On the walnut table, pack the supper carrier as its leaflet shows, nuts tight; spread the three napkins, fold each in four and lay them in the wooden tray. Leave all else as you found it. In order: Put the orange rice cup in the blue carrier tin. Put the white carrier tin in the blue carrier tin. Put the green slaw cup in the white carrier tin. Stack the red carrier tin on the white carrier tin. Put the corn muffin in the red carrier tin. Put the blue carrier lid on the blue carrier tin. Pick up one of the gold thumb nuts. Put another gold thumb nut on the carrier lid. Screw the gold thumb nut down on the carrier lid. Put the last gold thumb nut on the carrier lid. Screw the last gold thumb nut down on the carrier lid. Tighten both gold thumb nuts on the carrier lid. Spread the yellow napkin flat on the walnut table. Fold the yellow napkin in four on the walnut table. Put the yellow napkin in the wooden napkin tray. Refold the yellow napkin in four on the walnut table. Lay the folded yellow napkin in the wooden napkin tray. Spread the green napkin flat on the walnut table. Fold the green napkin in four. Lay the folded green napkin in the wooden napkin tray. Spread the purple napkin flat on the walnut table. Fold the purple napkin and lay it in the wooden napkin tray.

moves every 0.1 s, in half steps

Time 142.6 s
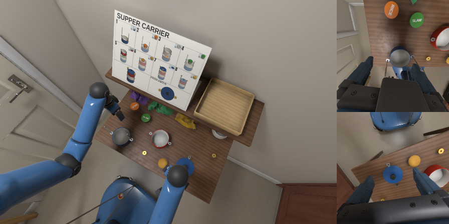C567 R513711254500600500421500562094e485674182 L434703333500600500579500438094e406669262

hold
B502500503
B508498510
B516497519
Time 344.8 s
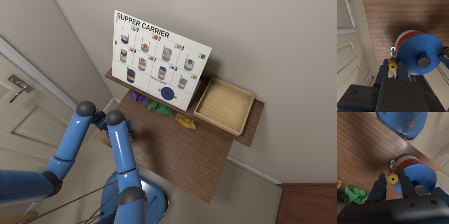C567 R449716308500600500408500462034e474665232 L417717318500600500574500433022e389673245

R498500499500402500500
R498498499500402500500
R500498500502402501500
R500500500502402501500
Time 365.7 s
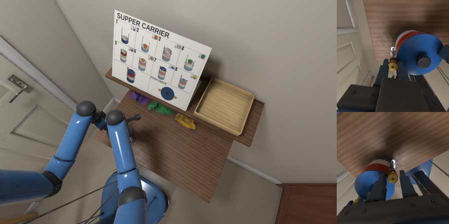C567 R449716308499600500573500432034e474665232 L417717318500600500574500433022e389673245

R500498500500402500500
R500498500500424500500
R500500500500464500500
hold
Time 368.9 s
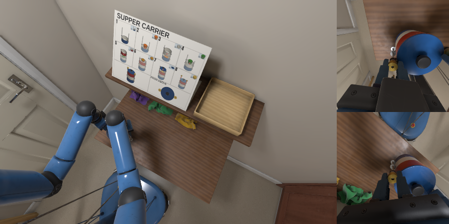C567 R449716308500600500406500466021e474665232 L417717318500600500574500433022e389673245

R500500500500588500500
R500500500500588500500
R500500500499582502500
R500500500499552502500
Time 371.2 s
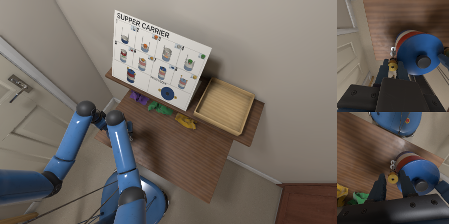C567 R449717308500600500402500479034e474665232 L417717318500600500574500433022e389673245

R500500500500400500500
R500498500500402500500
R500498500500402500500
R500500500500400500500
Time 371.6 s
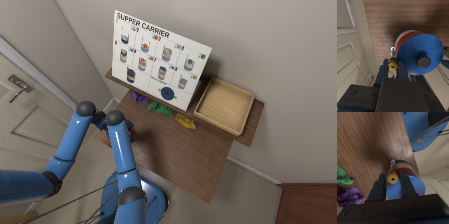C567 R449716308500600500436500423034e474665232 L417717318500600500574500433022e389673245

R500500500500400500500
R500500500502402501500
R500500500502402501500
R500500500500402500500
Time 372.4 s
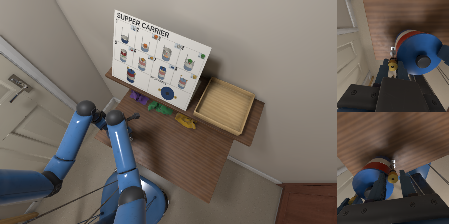C567 R449717308500600500573500432034e474665232 L417717318500600500574500433022e389673245

R500498500500400500500
R500500500500424500500
R500500500500464500500
hold
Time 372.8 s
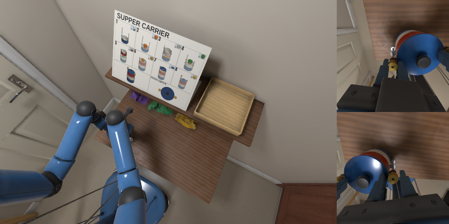C567 R449717308500600500598500479034e473665233 L417717318500600500574500433022e389673245

hold
R501500498500500500466
hold
R500500500
hold
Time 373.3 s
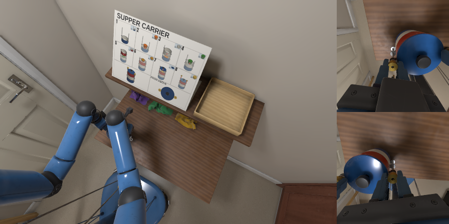C567 R449717308500600499598500479023e473665232 L417717318500600500574500433022e389673245

hold
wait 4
R500500500500508500500
R500500500500538500500
R500500500500570500500
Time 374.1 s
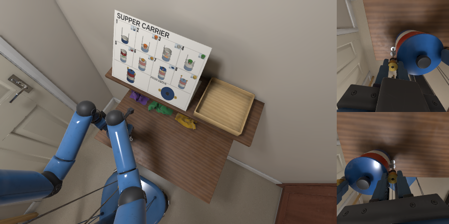C567 R449717308500600500594500467023e474665232 L417717318500600500574500433022e389673245

R500500500500586500500
R500500500500590500500
R500500500500590500500
R500500500500588500500
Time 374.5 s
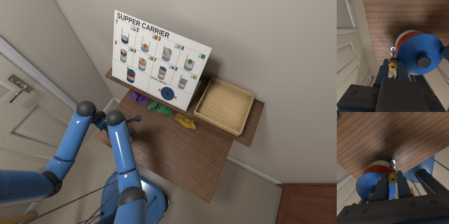C567 R449717308500600500553500415023e474665232 L417717318500600500574500433022e389673245

R500500500500588500500
R500500500500588500500
R500500500500590500500
R500500500500590500500
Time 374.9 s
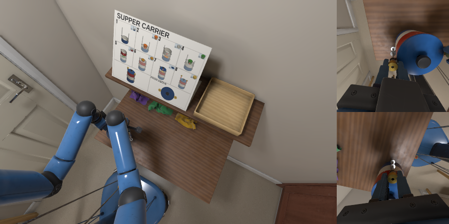C567 R449717308499600500489500401023e474665232 L417717318500600500574500433022e389673245

R500500500498588499500
R500500500498588499500
R500500500500590500500
R500500500500590500500
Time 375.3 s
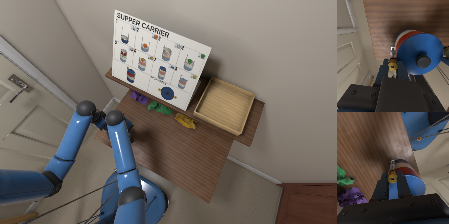C567 R449717308500600500429500430023e474665232 L417717318500600500574500433022e389673245

R500500500500588500500
R500500500500588500500
R500500500500590500500
R500500500500590500500
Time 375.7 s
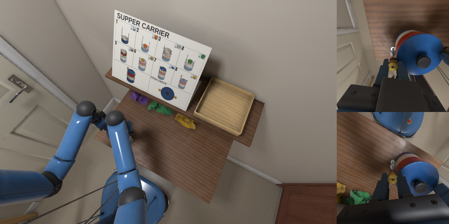C567 R449717308500600500400500490023e474665232 L417717318500600500574500433022e389673245

R500500500500588500500
R500498500500582500500
R500498500500552500500
hold
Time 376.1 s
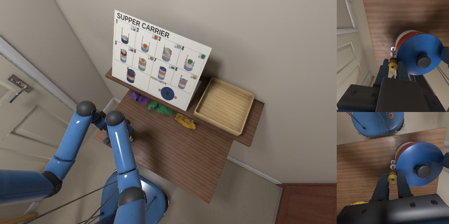C567 R449717308500600500410500544023e474665232 L417717318500600500574500433022e389673245

hold
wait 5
R500496500500500500511
hold
hold
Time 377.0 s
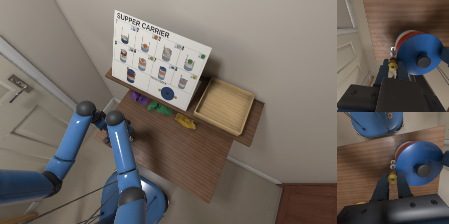C567 R449717308500600500411500545027e474665232 L417717318500600500574500433022e389673245

hold
hold
hold
R500502500500478500500
R500500500500438500500
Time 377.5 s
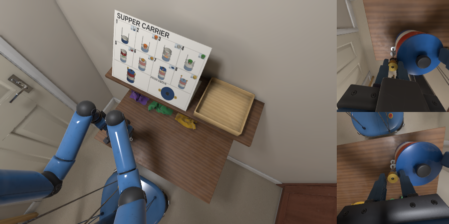C567 R449716308500600500410500543034e474665232 L417717318500600500574500433022e389673245

R501500498500410500500
R501500498500402500500
R500500500500402500500
R498500499500402500500
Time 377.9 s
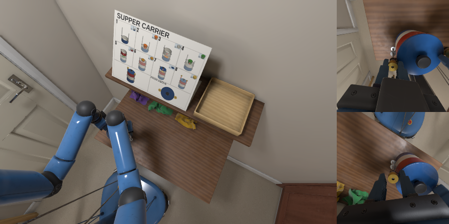C567 R449716308500600500405500469034e474665232 L417717318500600500574500433022e389673245

R498500499500400500500
R500500500500400500500
R500498500500402500500
R500498500500402500500
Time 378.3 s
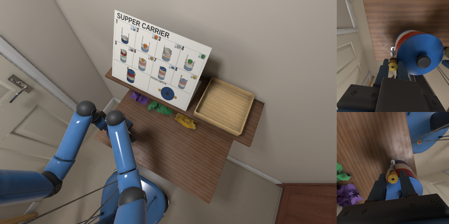C567 R449716308500600500452500412034e474665232 L417717318500600500574500433022e389673245

R500500500500402500500
R500500500500402500500
R500498500500400500500
R500498500502400501500
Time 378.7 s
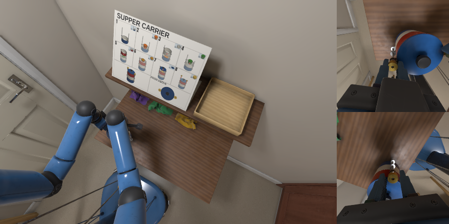C567 R449716308500600499525499403034e474665233 L417717318500600500574500433022e389673245

R500500500502402501500
R500500500500402500500
R500500500500402500500
R500500500500400500500
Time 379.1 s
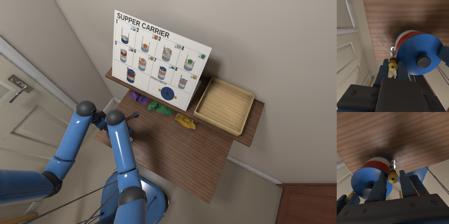C567 R449716308500600500584500446034e474665232 L417717318500600500574500433022e389673245

R500500500500424500500
R500498500502464501500
hold
R501500498500500500500
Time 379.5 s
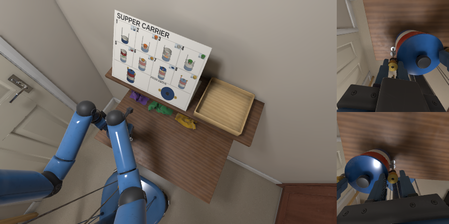C567 R449716308499600500598501479034e474665232 L417717318500600500574500433022e389673245

R500500500500500500466
hold
hold
hold
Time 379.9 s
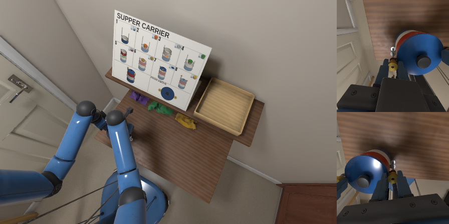C567 R449716308499600500598501479023e474665232 L417717318500600500574500433022e389673245

hold
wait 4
R501500498500508500500
R501500498498538499500
R500500500498570499500
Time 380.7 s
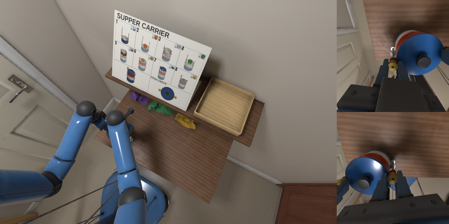C567 R449716308499600500596501473023e474665232 L417717318500600500574500433022e389673245

R500500500500586500500
R500500500500590500500
R498500499498590499500
R498500499498588499500
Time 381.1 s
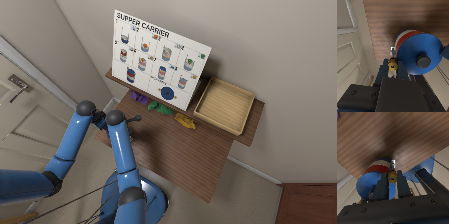C567 R449716308499600500560501420023e474665232 L417717318500600500574500433022e389673245

R498500499500588500500
R498500499500590500500
R500500500498590499500
R500500500498588499500
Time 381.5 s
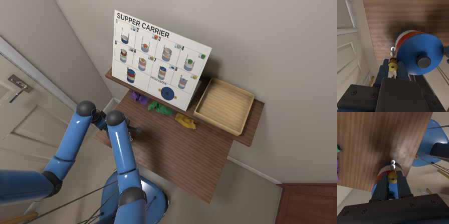C567 R449716308500600500497500400023e474665232 L417717318500600500574500433022e389673245

R500500500500588500500
R499500502500590500500
R499500502500590500500
R499500502500590500500
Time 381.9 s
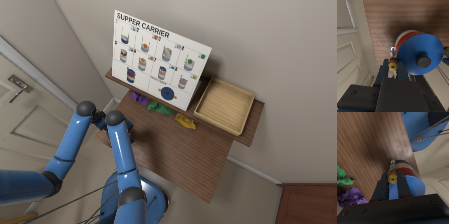C567 R449716308500600500429500429023e474665232 L417717318500600500574500433022e389673245

R499500502500592500500
R500500500500588500500
R500500500500564500500
R501500498500542500500
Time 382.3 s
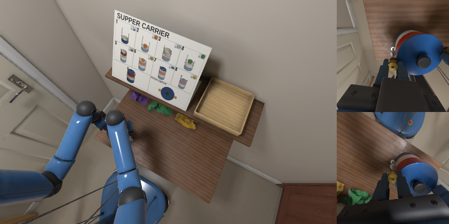C567 R449716308500600500402500481022e473665232 L417717318500600500574500433022e389673245

R500500500500534500500
R500500500500532500500
R500500500500498500500 L500500500
hold
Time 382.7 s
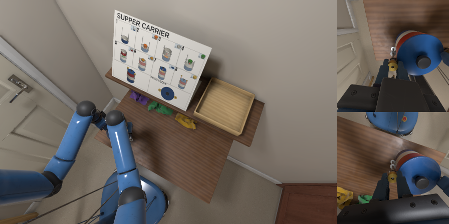C567 R449716308500600500400500499021e474665232 L417717318500600500574500433022e389673245

hold
hold
hold
R500500500500508500500
R500500500500518500500
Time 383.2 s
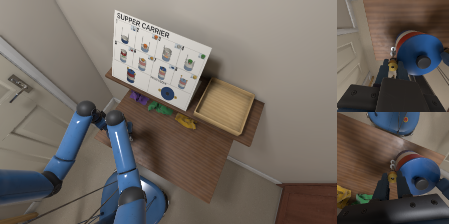C567 R449716308500600500400500496021e473665232 L417717318500600500574500433022e389673245

R500500500500522500500
R500500500500524500500
R500500500500520500500
R500500500500514500500
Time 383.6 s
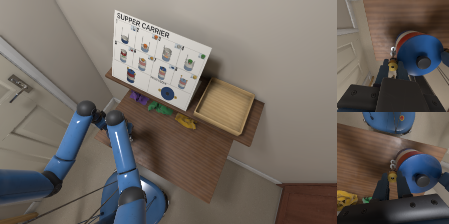C567 R449716308500600500400500509022e473665232 L417717319500600500574500433022e389673245

R500500500500510500500
R500500500500510500500
R499500502500512500500
R499500502500510500500
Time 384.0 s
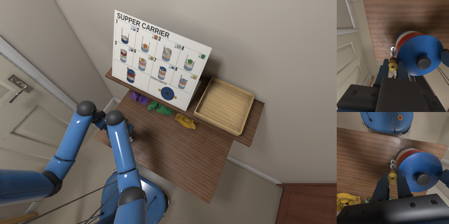C567 R449716308500600499401500514022e473665232 L417717319500600500574500433022e389673245

R500500500502510501500
R500500500502510501500
R500500500500510500500
R500500500500510500500
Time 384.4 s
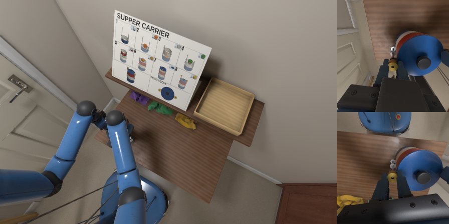C567 R449716308500600500402500521022e474665232 L418717319500600500574500433022e389673245

R500500500500510500500
R500500500500510500500
R500500500500516500500
R500500500500522500500
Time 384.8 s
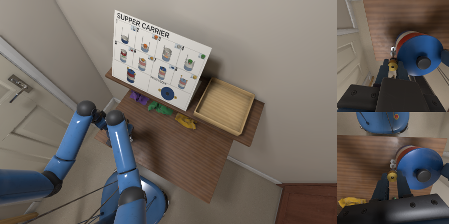C567 R449716308500600499404500528023e474665232 L418717319500600500574500433022e389673245

R498500499500518500500
R498500499500512500500
R497500501500510500500
R497500501502508501500
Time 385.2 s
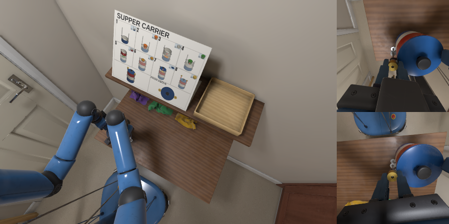C567 R449717308500600499407500537023e473665232 L418717319500600500574501433022e389673245

R497500501502508501500
R497500501500508500500
R497500501500506500500
hold
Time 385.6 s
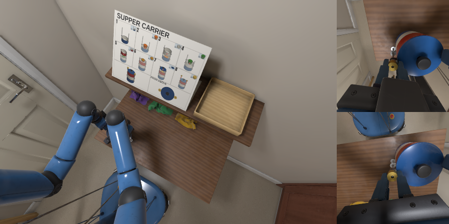C567 R449716308500600499409500541023e473665232 L418717319500600500574501433022e389673245

hold
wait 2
L499500497500518500490
L499500497500536500500
L499500497500542500500
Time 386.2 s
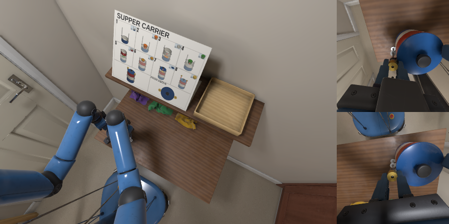C567 R449716308500600499409500542023e473665232 L418717319500600501565501424022e389673245

L499500497500542500500
L499500497500544500500
L499500497500544500500
L499500497500544500500
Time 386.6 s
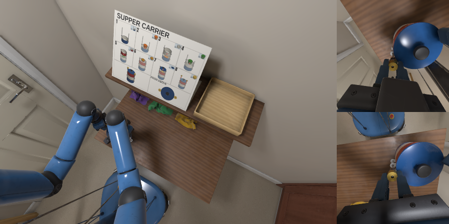C567 R449716308500600499409500542023e473665232 L417717319500600501539501408022e389673245

L499500497500542500500
L499500497500534500500
L499500497500524500500
L500500496497518501500
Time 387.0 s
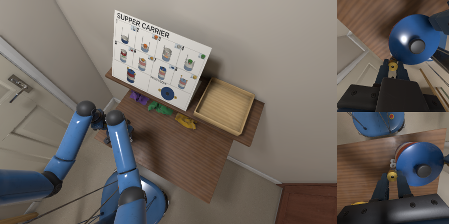C567 R449717308500600499409500542023e474665232 L417717319500600501517501402022e389673245

L500500496497516501500
L500500496500518500500
L500500496500518500500
L502500496498518499500
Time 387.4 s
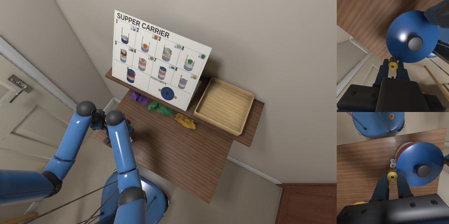C567 R449717308500600499409500542023e474665232 L417717319499600501507501400023e389673245

L502500496498518499500
L500500496498516499500
L500500496498516499500
L500500496498516499500
